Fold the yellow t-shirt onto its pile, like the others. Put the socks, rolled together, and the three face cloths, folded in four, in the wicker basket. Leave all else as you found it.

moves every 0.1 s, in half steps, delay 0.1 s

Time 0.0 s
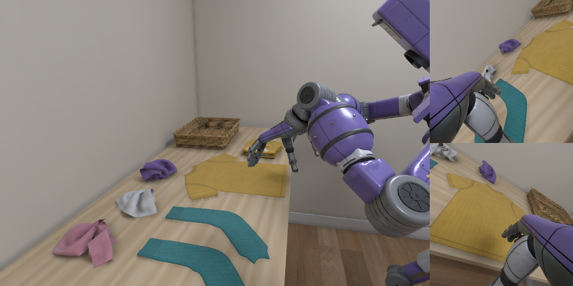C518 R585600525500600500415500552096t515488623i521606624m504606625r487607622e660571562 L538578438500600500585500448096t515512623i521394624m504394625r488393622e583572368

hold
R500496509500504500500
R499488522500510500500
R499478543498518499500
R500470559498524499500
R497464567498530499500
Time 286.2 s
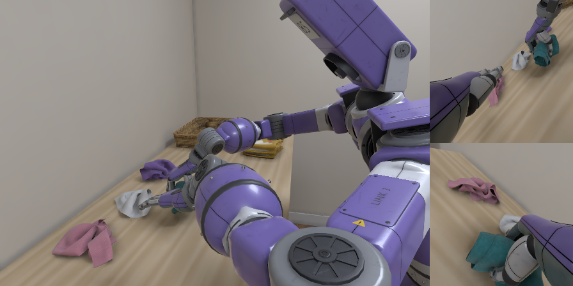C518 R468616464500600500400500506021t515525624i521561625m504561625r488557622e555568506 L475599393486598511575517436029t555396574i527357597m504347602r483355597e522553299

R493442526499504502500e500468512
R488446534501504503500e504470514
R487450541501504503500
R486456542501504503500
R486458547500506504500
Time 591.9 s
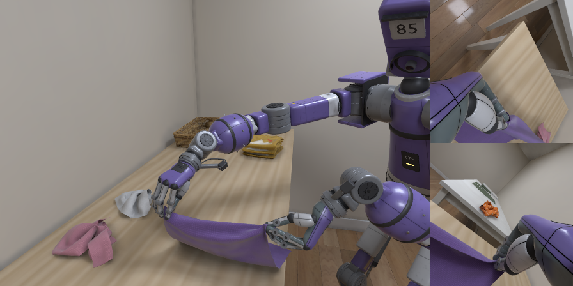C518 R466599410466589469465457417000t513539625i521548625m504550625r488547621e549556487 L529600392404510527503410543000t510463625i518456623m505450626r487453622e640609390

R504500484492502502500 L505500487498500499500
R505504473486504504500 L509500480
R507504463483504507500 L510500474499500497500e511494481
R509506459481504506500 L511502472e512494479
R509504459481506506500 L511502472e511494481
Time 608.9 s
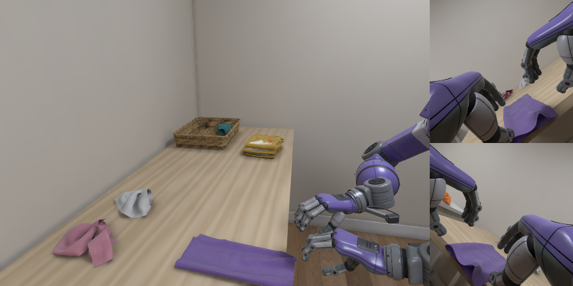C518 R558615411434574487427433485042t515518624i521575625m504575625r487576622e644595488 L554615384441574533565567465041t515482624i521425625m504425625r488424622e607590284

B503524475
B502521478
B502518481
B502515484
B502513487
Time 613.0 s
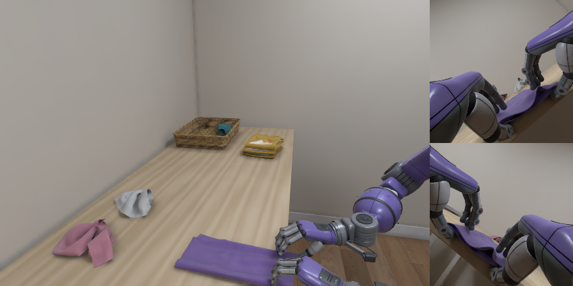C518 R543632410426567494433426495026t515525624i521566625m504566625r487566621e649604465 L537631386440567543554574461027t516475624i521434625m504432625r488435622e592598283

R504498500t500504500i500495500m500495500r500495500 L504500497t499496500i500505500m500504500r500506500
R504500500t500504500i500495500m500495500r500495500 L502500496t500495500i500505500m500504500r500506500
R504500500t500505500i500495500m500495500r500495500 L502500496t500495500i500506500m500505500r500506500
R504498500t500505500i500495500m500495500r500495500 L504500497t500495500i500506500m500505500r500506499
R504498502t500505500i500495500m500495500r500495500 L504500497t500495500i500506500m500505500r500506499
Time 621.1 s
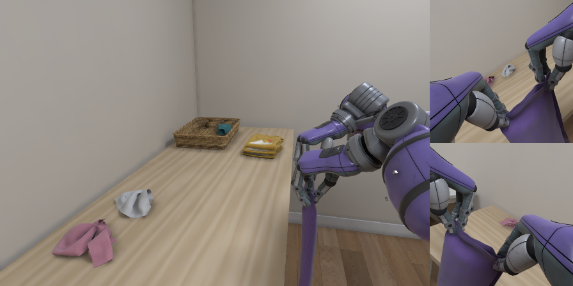C518 R552573408480596481402480503000t513537625i517550625m506550627r487547622e618565477 L545573382493596526585520452000t515462626i520450626m505449625r488453622e567558286

R451520514502502505500 L452522513503498506500
R449516513501500507500 L449518513502498508500
R451516514502500508500 L449514513502498508500
R451516514502502508500 L449516513502498508500
R451518514501502510500 L449518513502498508500
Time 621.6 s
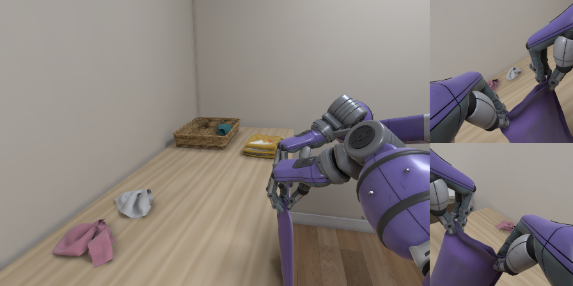C518 R540578412474595483403474504000t513537625i517550625m506550627r487547622e618569475 L532578386486595528585526454000t515462626i520450626m505449625r488453622e567562288

R452520513503502511500 L452520513503498511500
R454520513502502513500 L454520513505498512500e501512507
R454520513502502513500 L454520513505498512500
R454522513502502513500 L452522513505498512500
R454524513502502513500 L452526513505498512500
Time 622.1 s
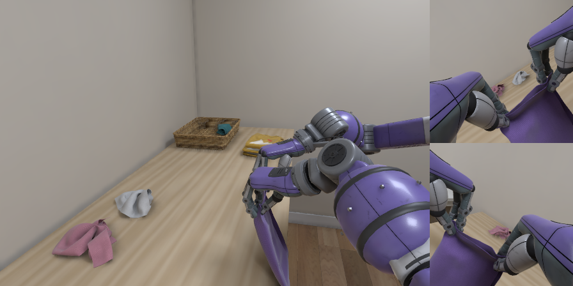C518 R527584415465593485406465505000t513537625i517550625m506550627r487547622e617573472 L520583390477592531583535456000t514462626i520450626m505449625r488453622e566565291

R454524513502502513500 L453526511504498514500
R455526512502502513500e494512490 L455524512502498513500
R455528512502502513500 L455526512503500511500
R454526513502502513500 L455528512503500511500
R457528513503500511500 L457530513502500513500
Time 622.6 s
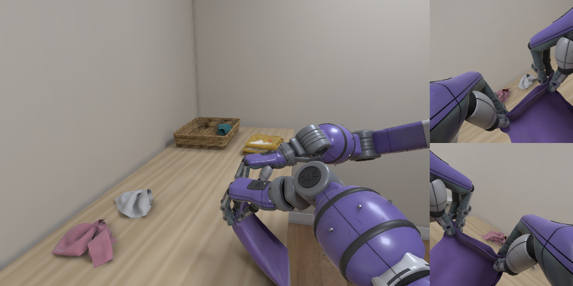C518 R515590419455589488410456505000t513537625i517550625m506550627r487547622e616577469 L507590393468589533579544458000t514462626i520450626m505449625r488453622e566571295

R459532512505500512500 L457532513502500513500
R459534512505500512500 L458534511503500511500e501518519
R462532511503500511500 L462532511503500511500e501516519
R468526508502500508500 L467526510501500510500
R478520506502500505500 L476520507501500507500
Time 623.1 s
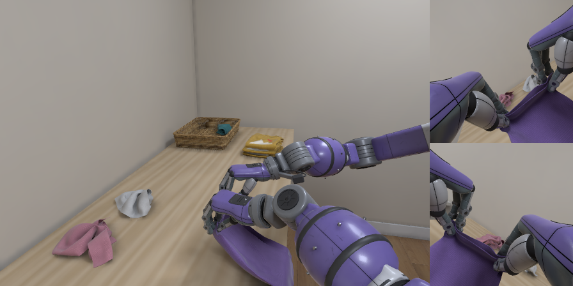C518 R504598422448585491415448503000t513537625i517550625m506550627r487547622e614581465 L497598396460585535574552458000t514462626i520450626m505449625r488453622e567576300

R489510503 L487510502
hold
R499498502
hold
hold
R500500500
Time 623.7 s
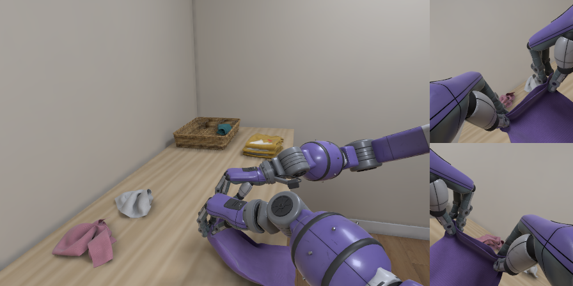C518 R501600422446584491416446503000t513537625i517550625m506550627r487547622e613583463 L494600397458584535573554458000t514462626i520450626m505449625r488453622e567577302

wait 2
R497500501 L492500502500502500500
R495500502500504500500 L486500504502504501500
L484500505500504500500
R497500501500504500500 L484502505500504500500
L489500503
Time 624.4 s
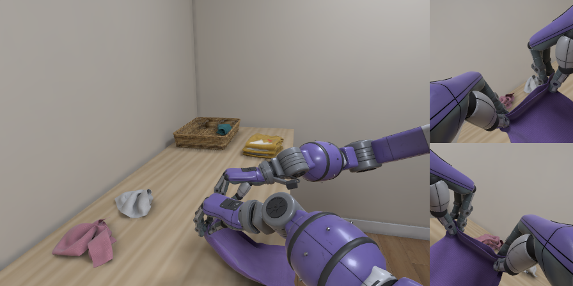C518 R501600423446584492416446505000t513537625i517550625m506550627r487547622e613583462 L492600397459584536572554457000t514462626i520450625m505449625r488453622e566577303

R498500499500502500500
hold
R500500500
hold
hold
R504486500 L505488498499500497500
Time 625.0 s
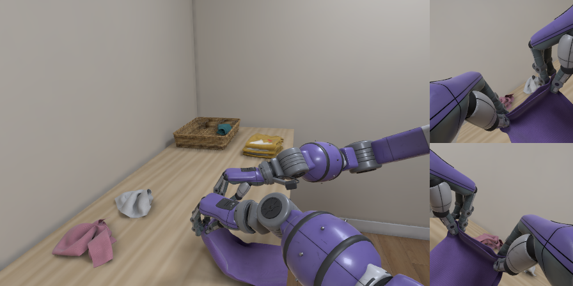C518 R500600423446584493416446506000t513537625i517550625m506550627r487547622e612583461 L491600398459583537572554457000t514462626i520450625m505449625r488453622e566576304

R508472498497498496500 L512472495498500495500
R514454496498498492500 L520454493498498492500
R519446494497498489500 L525444491499498490500
R523440496497498489500e493458521 L529438493498498487500e490458485
R524438497495498488500e495456522 L529438493498498487500e489456487
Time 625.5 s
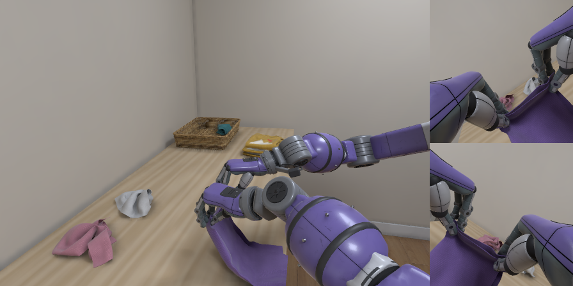C518 R503592422450586491414450506000t513537625i517550625m506550627r487547622e611579464 L495592397463586536575550457000t514462626i520450625m505449625r488453622e564571302

R526438498495496488500e497458519 L531440494497498489500e491460491
R528440499494496490500e498464517 L532440495499498490500e492464493
R529440497496498491500e499464515 L532438495499498490500
R530442498496498491500 L532442495500498488500
R530440498496498491500 L534442496499500490500
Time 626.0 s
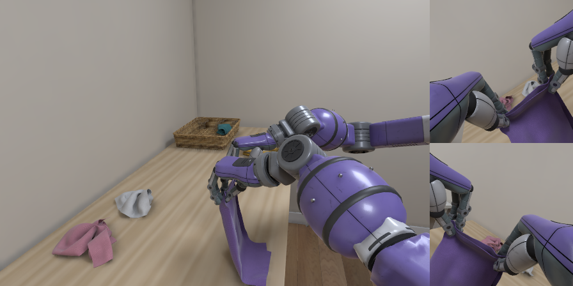C518 R510577421458590486409458506000t513537625i517550625m506550627r487547622e610569469 L503576395471590534580542458000t514462626i520450626m505449625r488453622e562561299

R534442500494498490500 L538444498499500490500
R538444502496498491500 L538444501499500490500
R539448503495498493500 L539448503499500490500
R539446503495500493500 L539446503500500491500
R539446503496500491500 L540446502500500491500
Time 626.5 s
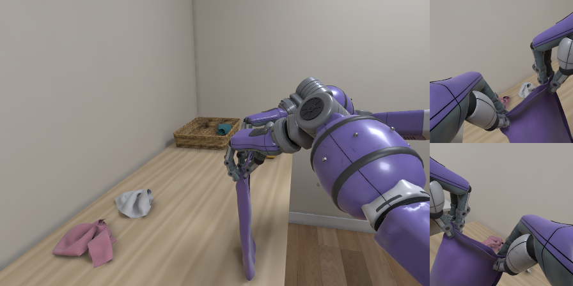C518 R520562421465592482406465506000t513537625i517550625m506550627r487547622e611561472 L513562395479592533584535458000t514462626i520450626m505449625r488453622e561553300

R541444504498498492500 L540444502500498491500
R540446506497498494500 L541446504500498491500e495460513
R537446507497498494500 L539446508499500493500e496458511
R536444509498496492500 L539444508498500492500
R535446508498496492500e508462511 L537446507498500492500
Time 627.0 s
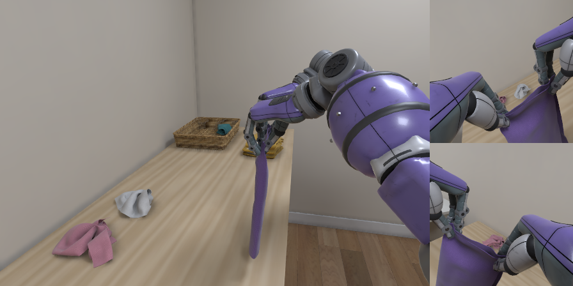C518 R530548422471593478404471506000t513537625i517550625m506550627r487547622e612553475 L524548396485593533587529459000t514462626i520450626m505449625r488453622e560544302

R534446509497496494500 L536446506498500495500
R529454509498498495500 L530456507498500495500
R521466507500498496500 L522468505
R510484503 L510484503
hold
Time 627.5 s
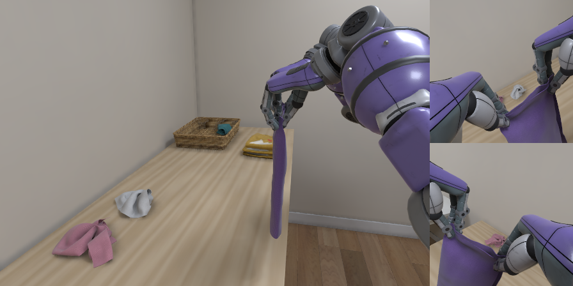C518 R539536424476594476403476504000t513537625i517550625m506550627r487547622e614545476 L532536398490594532588524459000t515462626i520450626m505449625r488453622e559536307

hold
R500500500
hold
hold
hold
B500499500
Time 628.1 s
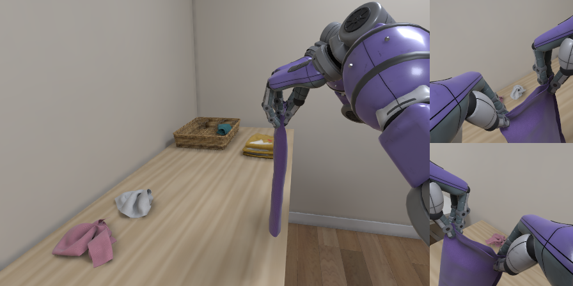C518 R539535424477594476403477504000t513537625i517550625m506550627r487547622e613544476 L533535398490594532588524459000t515462626i520450626m505449625r488453622e559536307

B501497500
B502495500
B502493499
L500500500 B503492499
B503490500
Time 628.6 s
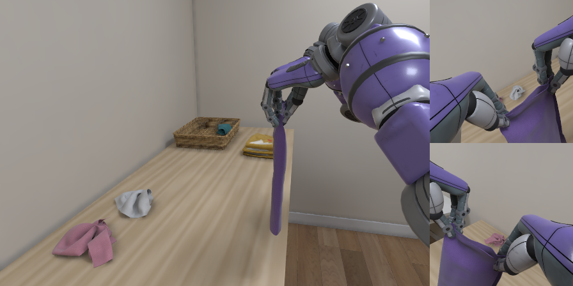C518 R539535426477594476403477504000t513537625i517550625m506550627r487547622e614544478 L532535400490594532588523459000t515462626i520450626m505449625r488453622e559536309

B503488500
B504487500
B505485499
B505484499
B505482500
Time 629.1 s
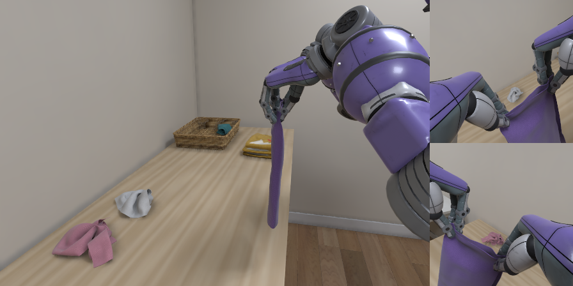C518 R539535433477594476403477504000t513537625i517550625m506550627r487547622e614544485 L533535407490594532588524458000t515462626i520450626m505449625r488453622e559536316

B506481500
B507479499
B507478499
B508476499
B508474499
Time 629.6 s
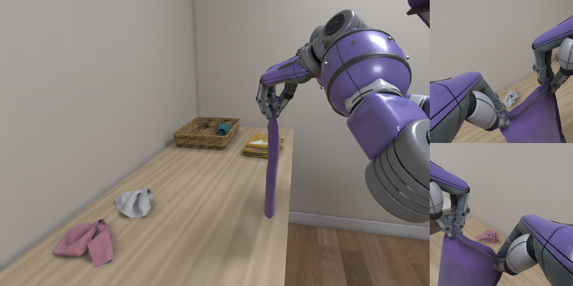C518 R539535445477594476403477504000t513537625i517550625m506550627r487547622e614544496 L532535419490594532588523458000t515462626i520450626m505449625r488453622e558536327

B508473499
B508472500
B509471500
B510470499
B510468499
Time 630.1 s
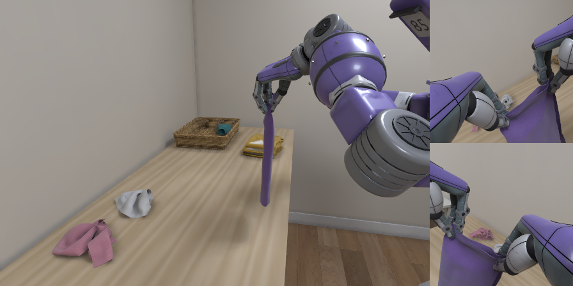C518 R539535460476594476403477504000t513537625i517550625m506550627r487547622e614544511 L532535434490594532588524458000t515462626i520450626m505449625r488453622e558536342

L499500502 B510467499
B510465499
B511465499
B511465499
B511464499
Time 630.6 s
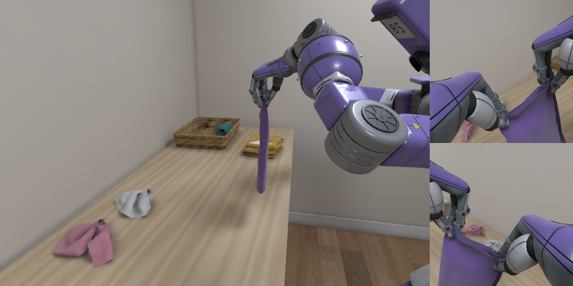C518 R539535480476594476403477505000t513537625i517550625m506550627r487547622e614544529 L532535454490594532588524458000t515462626i520450626m505449625r488453622e558536361

B512462499
B512461499
B512461498
B512460498
B513460499
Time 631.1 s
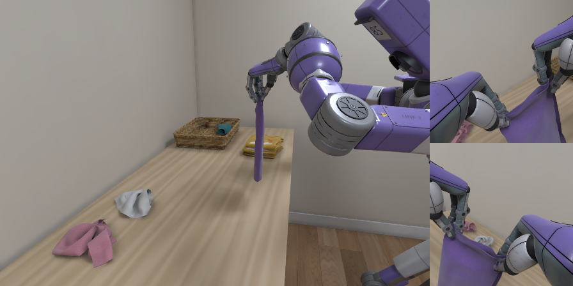C518 R539535501476594477403477505000t513537625i517550625m506550627r487547622e614544550 L532535475490594532587524457000t515462626i520450626m505449625r488453622e557536382

B513459499
B513459499
B513459499
B513459499
B513458499
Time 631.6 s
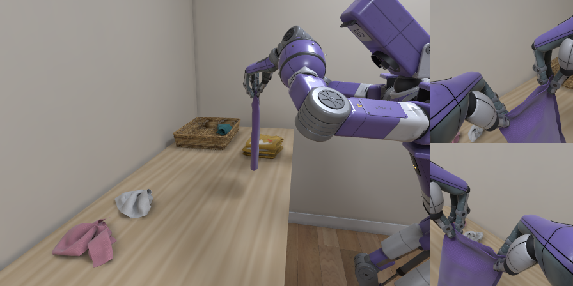C518 R539535524476594477403477506000t513537625i517550625m506550627r487547622e614544573 L532535498491594532587524457000t515462626i520450626m505449625r488453622e557536405

B513457499
B513456498
B513456498
B513456499
B513458499
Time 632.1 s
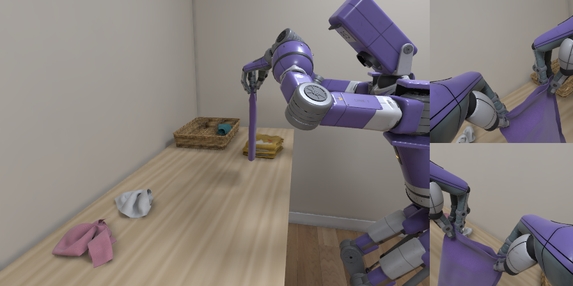C518 R540535549476594477403477506000t513537625i517550625m506550627r487547622e615544597 L533535523491594532587524456000t515462626i520450626m505449625r488453622e557536430

B513458499
B514458499
B513458499
B513458498
B513459498
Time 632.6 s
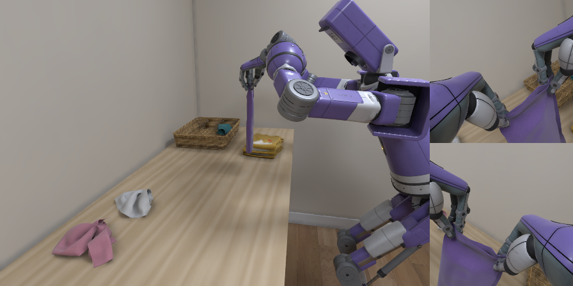C518 R540535572476594477403477506000t513537625i517550625m506550627r487547622e616544620 L533535547491594532587523456000t515462626i520450626m505449625r488453622e556536453

B513458499
B513459499
B512460499
B512461499
B512462499
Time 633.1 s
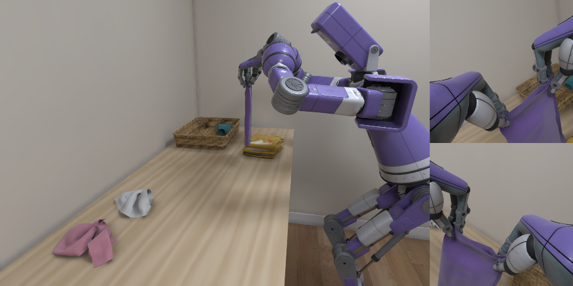C518 R540535595476594477403477507000t513537625i517550625m506550627r487547622e617544643 L533535570491594532587523456000t515462626i520450626m505449625r488453622e556536476

B512463499
B511464499
B511464499
B510465499
B510466499
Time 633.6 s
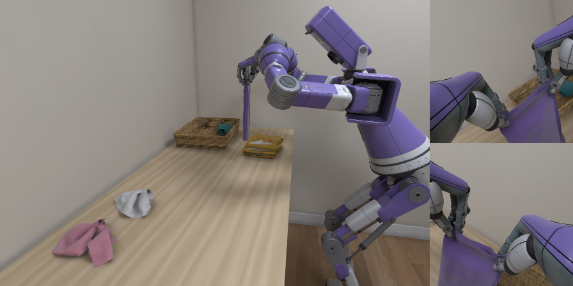C518 R541535616476594477403477507000t513537625i517550625m506550627r487547622e617544664 L534535590491594532586524455000t515462626i520450626m505449625r488453622e556536497

B510467499
B510469499
B510469499
B509471499
B509472499
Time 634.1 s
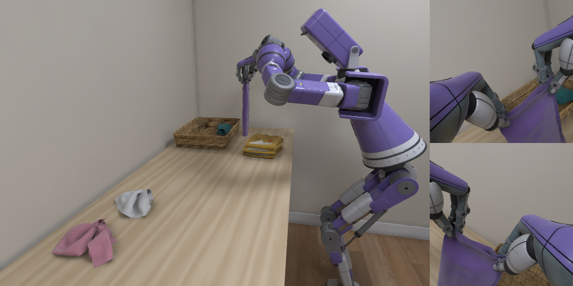C518 R541535634476594477403477508000t513537625i517550625m506550627r487547622e618544682 L534535608491594532586523455000t515462626i520450626m505449625r488453622e557536515

B508473499
B508475499
B507476499
B507478500
B506479500
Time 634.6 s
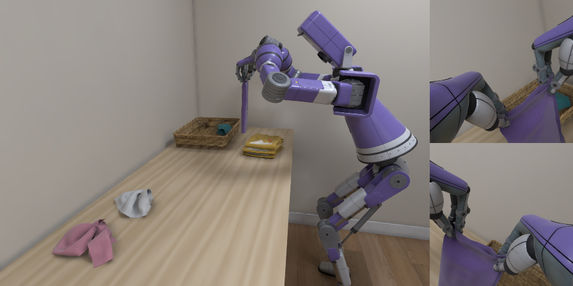C518 R542535649476594477403477508000t513537625i517550625m506550627r487547622e619544697 L535535623491594532586523455000t515462626i520450626m505449625r488453622e557536530

B506480499
B506482499
B506483499
B505485500
B504486500
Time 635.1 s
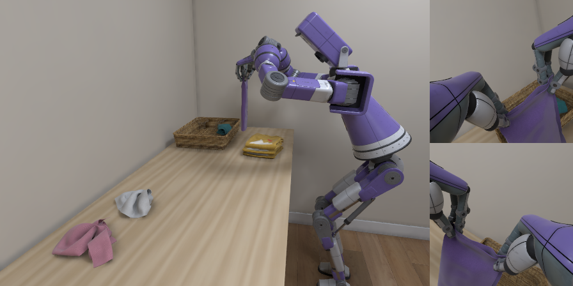C518 R542535659476594477403477508000t513537625i517550625m506550627r487547622e619544707 L535535633491594533586523455000t515462626i520450626m505449625r488453622e557536541

B503489500
B503490500
B503492500
B502493500
B502495499
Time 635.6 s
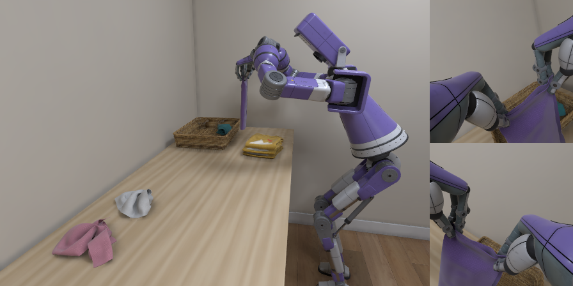C518 R542535665476594477403477508000t513537625i517550625m506550627r487547622e619544713 L535535639491594533586524455000t515462626i520450626m505449625r488453622e557536547

B501496499
hold
hold
hold
hold
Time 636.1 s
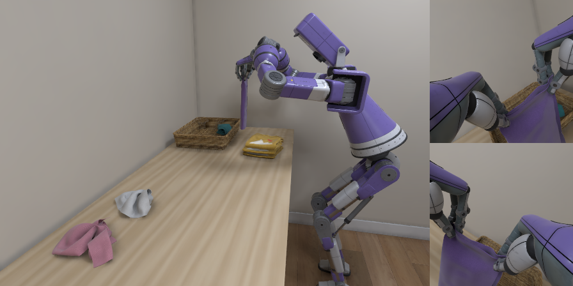C518 R543535666475594477403477508000t513537625i517550625m506550627r487547622e620544715 L535535641491594533586524454000t515462626i520450626m505449625r488453622e557536549

hold
hold
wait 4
R490500501 L490500501
R479500505 L479500505
R466502509 L467502507
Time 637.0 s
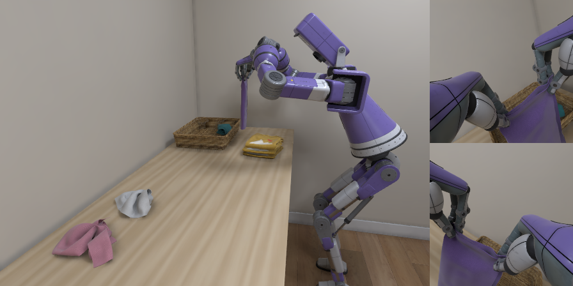C518 R542535666475594477403477508000t513537625i517550625m506550627r487547622e619544715 L535535641491594533586524454000t515462626i520450626m505449625r488453622e557536549

R458502511499498502500 L458504509502498501500
R453504511 L453504511
R452504513501500503500 L453504511
R452506513 L453506511
R453508511501500503500 L453508511501498503500
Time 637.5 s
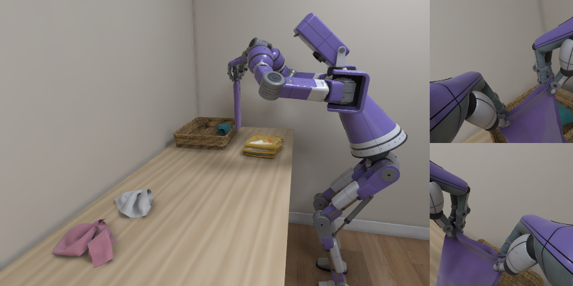C518 R531536669475594477403476507000t513537625i517550625m506550627r487547622e615544711 L524536643491594533586524455000t515462626i520450626m505449625r488453622e557537552

R453512511500500504500 L452510513
R456514514 L455514512502498505500
R457518513503502504500 L458520511
R459524512503502504500 L460524510502500505500
R468532508502502505500 L467532510500500504500e500512500
